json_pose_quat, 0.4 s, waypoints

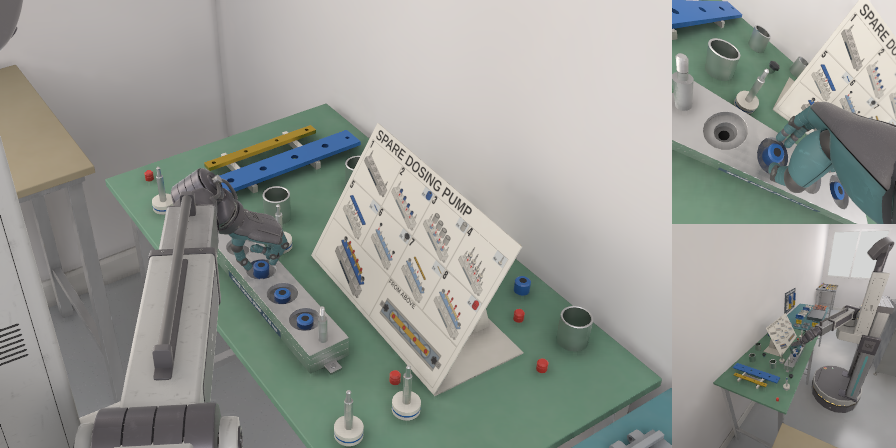R 420 547 69, -1 1 -100, 100 -5 -2, 32, tips 14 23 122, 24 70 123, 6 69 122, -7 29 64, -16 31 56. Base. Camera -100 -688 1220, 38 68 -63, 87 -49 -1
{"arm": {"position": [0.420, 0.547, 0.069], "rotation": [0.008, -0.725, -0.688, 0.003], "gripper": 0.032, "thumb": [0.014, 0.023, 0.122], "index": [0.024, 0.070, 0.123], "middle": [0.006, 0.069, 0.122], "ring": [-0.007, 0.029, 0.064], "little": [-0.016, 0.031, 0.056]}, "base": [0.000, 0.000, 0.000]}

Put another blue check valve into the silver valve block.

{"arm": {"position": [0.399, 0.549, 0.074], "rotation": [0.030, -0.725, -0.688, 0.022], "gripper": 0.033, "thumb": [0.015, 0.023, 0.122], "middle": [0.006, 0.072, 0.123], "ring": [-0.009, 0.030, 0.074], "little": [-0.018, 0.031, 0.066]}}
